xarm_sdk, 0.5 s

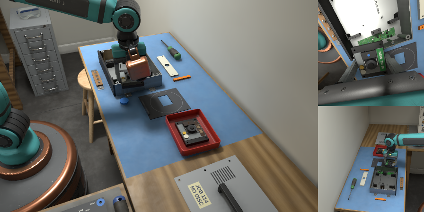R 521 -257 87, 0 -1 -100, 96 -29 0, 77. Camera 195 -957 633, 40 62 -67, 85 -52 3
arm.set_servo_cartesian([521.1, -257.4, 87.1, -180.0, 0.5, 73.1])
arm.set_gripper_position(596)

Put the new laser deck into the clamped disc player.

arm.set_servo_cartesian([581.1, -132.6, 70.8, -180.2, 0.0, 80.2])
arm.set_gripper_position(519)
